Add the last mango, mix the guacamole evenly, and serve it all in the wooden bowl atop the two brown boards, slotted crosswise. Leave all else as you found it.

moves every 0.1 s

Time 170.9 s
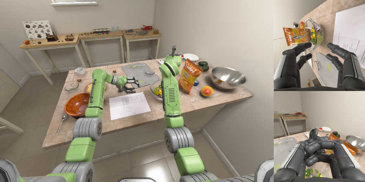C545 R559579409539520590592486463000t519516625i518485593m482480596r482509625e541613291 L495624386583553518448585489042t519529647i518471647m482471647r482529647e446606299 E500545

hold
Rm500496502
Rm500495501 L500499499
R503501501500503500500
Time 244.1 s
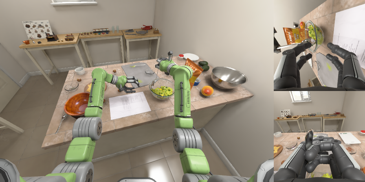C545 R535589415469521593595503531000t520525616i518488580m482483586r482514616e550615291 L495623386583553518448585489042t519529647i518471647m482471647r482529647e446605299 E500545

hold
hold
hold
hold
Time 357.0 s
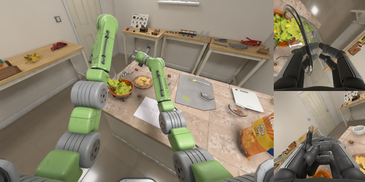C545 R491581430446511583573555540000t521527616i518488578m482485581r482519615e536604306 L436582389454587516412458477000t518504645i518490647m482489646r482506646e457565311 E500545

R486484494497498517500 L500496502
R484491494496497521500 L500496503
R485490494497497522500 L501496503
R483495493498497517500 L502496503
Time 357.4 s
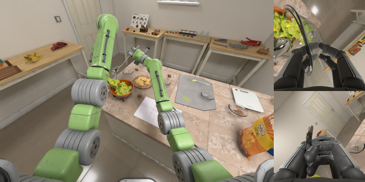C545 R484577428441499581552576539000t520526616i518488578m482485581r482519615e535605306 L436582391454587516412458477000t518504645i518490647m482489646r482506646e457564313 E500545

R478502490499498511500i500496504 L502495503
R474508487m500498505 L501495503
R472512485i500496503 L500496503
R471514485 L500496502m500542469
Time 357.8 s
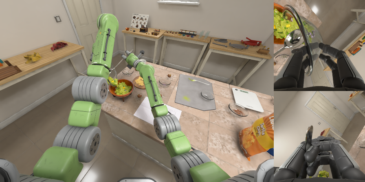C545 R473581423440496580547579539000t521526616i518488578m482485581r482519615e531608303 L436582394454588516412458477000t518504645i518490647m482489646r482506646e457563315 E500545

R473513486500501499500 L501496502
R485511492500500491500i500496502
R498508498501500483500
R505508504501500482500i500496503
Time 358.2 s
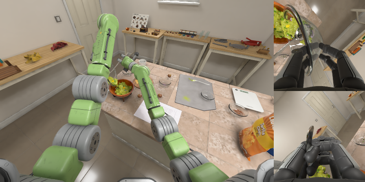C545 R467586422440505580559571539000t521527616i518489578m482485581r482519615e528608301 L436583395454587516412458477000t518504645i518490647m482489646r482506646e457562316 E500545

R507510508501500485500
R512508510501500488500i500496503
R518506511502501490500i500495502
R523503511502502492500i500495501
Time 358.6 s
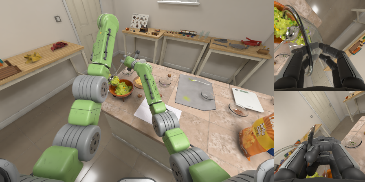C545 R473591427442514581570560540000t521527616i518490578m482485581r482519615e529605304 L436583395454587516412458477000t518504645i518490647m482489646r482506646e457562316 E500545

R527501510502502494500i500494500
R532498507502501496500
R535496504502501498500i500496503e515502506
R531489502i500496502e513500506
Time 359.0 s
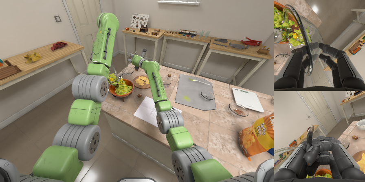C545 R486590431445515582573556539000t521527616i518489578m482485581r482519615e534603307 L436581395454587516412458477000t518504645i518490647m482489646r482506646e457561316 E500545

R522481501e509493507
R511475500i500495501e505488507
R504479498501500500500m500497504 L500497497
R500486497
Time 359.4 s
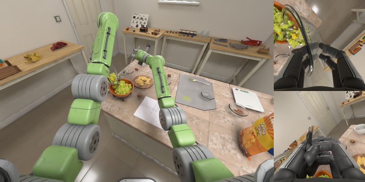C545 R491581432444514582573555540000t521527616i518488578m482485581r482519615e537601309 L436581395454588516412458477000t518504645i518490647m482489646r482506646e457561316 E500545

hold
Ri500497504m500497505
hold
hold
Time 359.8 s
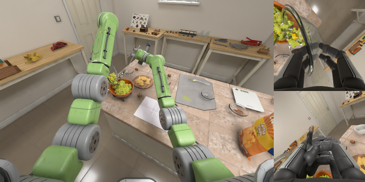C545 R491581432445514582573555540000t521526616i518489578m482485581r482519615e537600309 L436581395454588516412458477000t518504645i518490647m482489646r482506646e457561316 E500545

Ri500496503
R500499498
R499499499i500496502
hold
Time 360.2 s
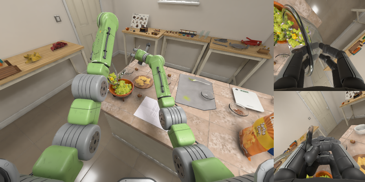C545 R490581432445514582573555540000t521526616i518489578m482485581r482519615e536600309 L436581395454588516412458477000t518504645i518490647m482489646r482506646e457561316 E500545

hold
hold
Ri500496503
hold
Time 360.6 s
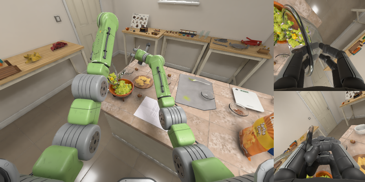C545 R490581432445514582573555540000t521527616i518488578m482485581r482519615e536600309 L436581395454588516412458477000t518504645i518490647m482489646r482506646e457561316 E500545

hold
hold
Ri500496502
Rm500498505
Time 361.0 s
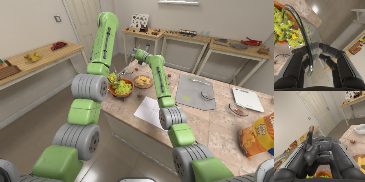C545 R490581432444514582573555540000t521526616i518489578m482485581r482519615e536600309 L436581395454588516412458477000t518504645i518490647m482489646r482506646e457561316 E500545

hold
Lt500474483r500460468
hold
hold
